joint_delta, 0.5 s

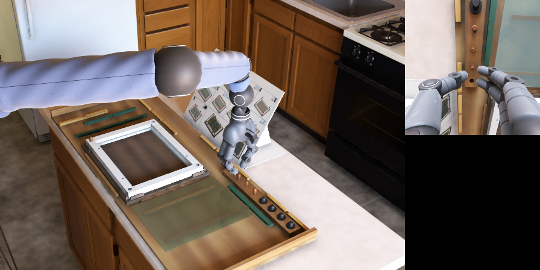R joints 102 39 -124 82 -66 13 -44, 876 -382 81, 0 0 -100, -100 6 0, 19, tips 0 -22 177, 15 20 178, -15 20 178. Torso joints 836. Base. Camera -60 -1521 1150, 48 69 -54, 82 -57 1

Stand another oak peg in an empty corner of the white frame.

R486498500493509494499499t500500500i500500500m500500500 B500500500
